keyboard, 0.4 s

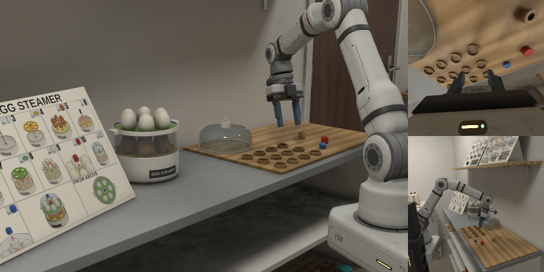R 270 380 1752, 14 94 -30, 90 1 43, 54. Base. Camera 477, 0 24 97, 100 0 0

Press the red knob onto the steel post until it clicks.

> d80 f26 w44 k4 e3 l2
